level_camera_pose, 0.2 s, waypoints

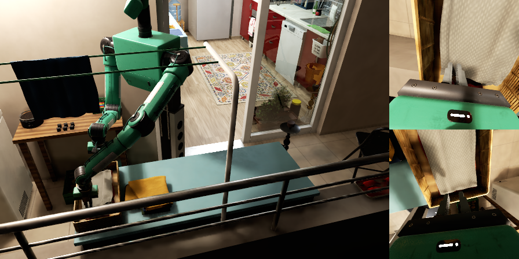R -518 1085 1223, -14 99 -4, -96 -14 -23, 24. L -531 1186 998, -6 100 -1, 97 6 23, 10. Base. Camera 2013, 0 58 82, 100 -1 0
R370771556486599496404486477024 L367797499494600499597506523010 B500500500

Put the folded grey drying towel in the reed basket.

R371771556486599497404486477024 L367797499494600499597507523010
